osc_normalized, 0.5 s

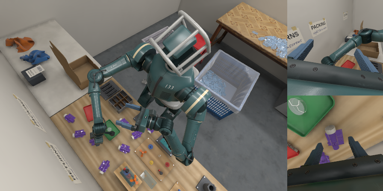R 553 -84 57, 19 -10 -98, 49 87 1, 68. L 401 12 433, 47 -88 -7, -84 -42 -34, 110. Base. Camera 576 217 1098, -41 -28 -87, -71 70 11

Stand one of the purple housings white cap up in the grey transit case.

[0.019, -0.011, -0.221, -0.015, 0.004, 0.001, -0.24, 0.000, 0.000, 0.000, 0.000, 0.000, 0.000, -1.00, 0.000, 0.000, 0.000]
